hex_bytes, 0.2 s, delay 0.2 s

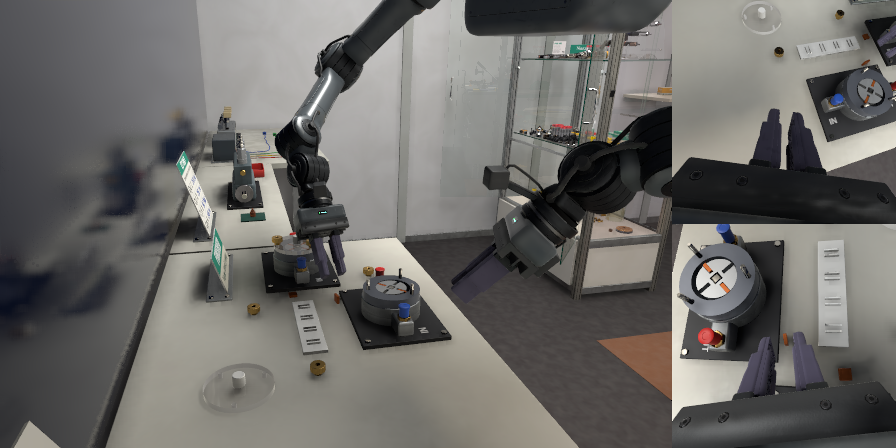R -11 390 865, 23 78 -58, -93 0 -37, 23. L 169 297 599, -65 74 15, 23 0 97, 13. Base. Camera 1299, 0 33 95, 100 1 0

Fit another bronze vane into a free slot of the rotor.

8058018088087EA7F2C0F7D079A7CC81C8087F1DD9800800800
